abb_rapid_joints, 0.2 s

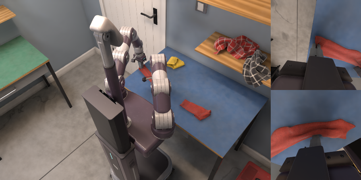R joints -46 46 23 81 2 30 78, 361 132 774, -1 1 -100, -55 -83 0, 0. L joints 28 58 -3 93 6 33 -31, 464 391 787, 0 -6 -100, 3 -100 6, 4. Torso joints 655. Base. Camera -427 -601 2066, 41 51 -76, 71 -70 -9
T_ROB_R: MoveAbsJ [-46.2,45.7,23.1,81.2,1.8,30.3,78.3], vmax, fine, tool0;
T_ROB_R: g_MoveTo 0.0;
T_ROB_L: MoveAbsJ [27.9,58.5,-3.0,93.0,5.6,33.1,-30.7], vmax, fine, tool0;
T_ROB_L: g_MoveTo 3.9;
Set_torso [655.4];
Set_base [0.0,0.0,0.0];

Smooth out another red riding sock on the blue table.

T_ROB_R: MoveAbsJ [-45.3,46.1,23.0,80.7,0.5,30.4,78.8], vmax, fine, tool0;
T_ROB_L: MoveAbsJ [27.8,58.5,-3.0,92.9,5.1,32.8,-30.3], vmax, fine, tool0;
T_ROB_L: g_MoveTo 1.8;
Set_base [0.1,0.0,0.0];
